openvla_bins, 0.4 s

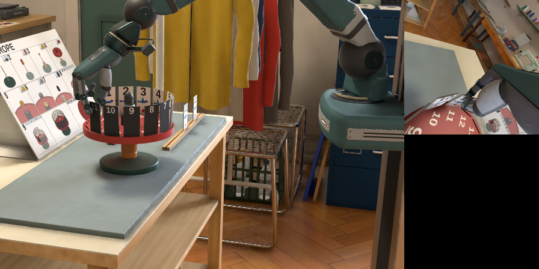R -243 -58 1491, -5 94 34, -92 9 -38, 0, tips 14 35 124, 17 54 126, 6 44 69. Camera 541, 2 -96 -28

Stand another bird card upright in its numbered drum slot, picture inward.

128 128 128 128 128 128 12 128 129 128 127 131 128 128 128 131
